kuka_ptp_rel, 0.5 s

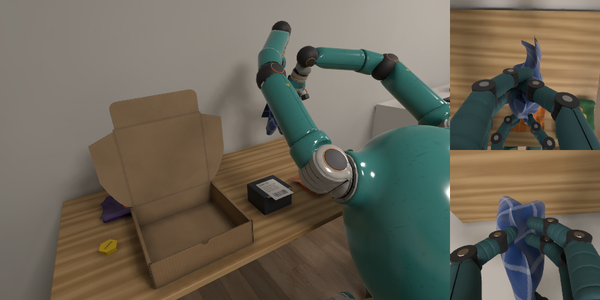R joints 155 34 -79 81 96 -90 -17, 529 97 1083, 49 9 -87, -15 99 2, 9, tips 0 -17 143, 12 10 146, -12 7 145. L joints 160 42 -96 47 -69 103 -45, 625 108 1152, 27 5 -96, 14 -99 -1, 0, tips 0 -1 144, 12 2 145, -12 -7 146. Torso joints 323. Base. Camera -398 628 1362, 89 -25 -39, -30 -95 -9

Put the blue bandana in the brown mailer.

R: PTP_REL {A1 0.31, A2 0.35, A3 -0.21, A4 1.77, A5 -0.88, A6 0.20, A7 1.27}
R: GRIP(52.3)
R: SET_thumb({thumb_x 0.0, thumb_y -6.2, thumb_z 0.6})
R: SET_index({index_x 0.0, index_y 6.6, index_z -0.6})
R: SET_middle({middle_x 0.0, middle_y 10.3, middle_z -0.2})
L: PTP_REL {A1 0.56, A2 -1.43, A3 0.06, A4 -3.55, A5 -0.20, A6 1.38, A7 -1.86}
